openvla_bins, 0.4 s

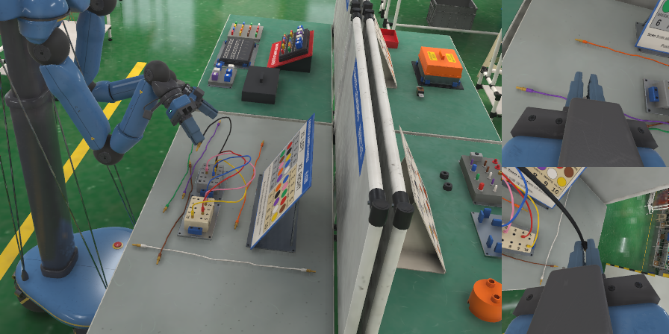R -151 -80 1602, 53 85 -4, 35 -26 -90, 8. L -145 -207 2178, 78 57 28, -11 55 -82, 12. Base. Camera 1189, 6 -83 -56

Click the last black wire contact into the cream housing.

106 153 170 177 161 130 1 128 128 128 128 128 128 33 128 128 128
